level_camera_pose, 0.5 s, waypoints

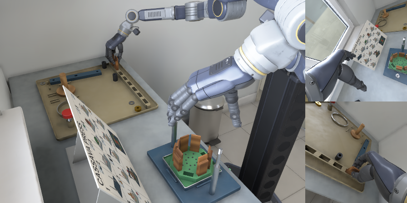R -193 651 1254, 0 100 0, -89 0 -46, 9, tips 15 35 124, 23 59 125, 7 59 126, -10 40 63, -21 40 57. L 100 333 405, 0 100 0, 97 0 -22, 96, tips 15 12 123, 21 -106 124, 4 -106 125, -13 -107 122, -28 -104 102. Base. Camera 725, 0 59 81, 100 1 0
R452663564500600500411500454009t500500500i500500500m500500500r500500500l500500500 L525583351500600500597500478096t500500500i500500500m500500500r500500500l500500500 B500500500

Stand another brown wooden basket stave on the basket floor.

R453652560500600500412500453000t502516494i499494498m499491496r500501495l500501496
